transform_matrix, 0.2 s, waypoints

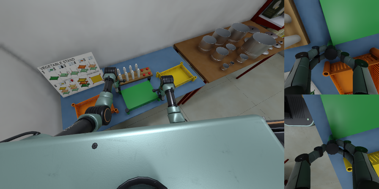R 453 -203 86, 0 0 -100, 100 6 0, 22, tips 0 -20 145, 12 19 146, -12 19 146. L 564 158 86, 0 0 -100, -100 2 0, 22, tips 0 20 145, 12 -20 146, -12 -19 146. Base. Camera 117 -7 827, 45 -5 -89, -11 -99 0
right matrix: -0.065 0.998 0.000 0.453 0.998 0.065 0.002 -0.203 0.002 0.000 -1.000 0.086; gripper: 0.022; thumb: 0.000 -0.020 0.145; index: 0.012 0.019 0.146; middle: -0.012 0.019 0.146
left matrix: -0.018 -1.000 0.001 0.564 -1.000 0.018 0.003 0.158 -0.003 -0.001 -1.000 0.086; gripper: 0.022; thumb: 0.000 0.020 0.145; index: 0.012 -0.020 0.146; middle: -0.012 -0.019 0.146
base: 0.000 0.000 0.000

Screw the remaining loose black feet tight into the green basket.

right matrix: 0.383 0.924 -0.001 0.453 0.924 -0.383 0.002 -0.202 0.001 -0.001 -1.000 0.086; gripper: 0.007; thumb: 0.000 0.000 0.137; index: 0.012 0.004 0.141; middle: -0.012 0.004 0.141
left matrix: -0.463 -0.887 0.001 0.564 -0.887 0.463 0.003 0.159 -0.003 0.000 -1.000 0.086; gripper: 0.007; thumb: 0.000 0.000 0.136; index: 0.012 -0.004 0.140; middle: -0.012 -0.003 0.140
